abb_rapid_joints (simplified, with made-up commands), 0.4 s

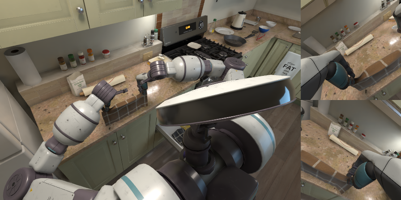R joints 104 61 -82 129 56 -83 71, 625 -206 1106, 0 -1 -100, 100 -5 0, 0, tips 20 46 154, 30 62 155, 5 62 153. L joints 81 36 -55 126 42 -104 64, 632 52 1107, 1 0 -100, -100 5 -1, 0, tips 19 -46 153, 30 -63 155, 4 -61 153. Torso joints 503. Base. Camera 6 254 1796, 54 -46 -71, -62 -79 4
T_ROB_R: MoveAbsJ [104.5,61.4,-81.6,129.3,55.5,-82.5,71.4], v10, fine, tool0;
T_ROB_R: g_MoveTo 0.0;
T_ROB_R: Set_thumb [20.3,46.2,153.7];
T_ROB_R: Set_index [30.3,62.0,154.7];
T_ROB_R: Set_middle [5.5,62.4,153.1];
T_ROB_L: MoveAbsJ [81.3,35.7,-55.3,125.8,42.1,-103.7,64.3], v10, fine, tool0;
T_ROB_L: g_MoveTo 0.0;
T_ROB_L: Set_thumb [19.4,-46.0,153.3];
T_ROB_L: Set_index [29.5,-62.9,154.5];
T_ROB_L: Set_middle [4.4,-61.2,153.0];
Set_torso [503.2];
Set_base [0.0,0.0,0.0];

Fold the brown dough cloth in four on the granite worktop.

T_ROB_R: MoveAbsJ [104.5,61.9,-81.2,130.7,56.1,-83.3,72.0], v30, fine, tool0;
T_ROB_R: Set_thumb [25.9,83.8,136.3];
T_ROB_R: Set_index [27.6,37.1,142.4];
T_ROB_R: Set_middle [6.9,54.6,148.8];
T_ROB_L: MoveAbsJ [81.1,35.8,-55.1,127.0,42.6,-104.8,64.9], v30, fine, tool0;
T_ROB_L: Set_thumb [25.6,-80.9,137.8];
T_ROB_L: Set_index [28.6,-40.0,143.4];
T_ROB_L: Set_middle [6.7,-52.1,148.0];
Set_base [-0.1,-0.2,0.0];
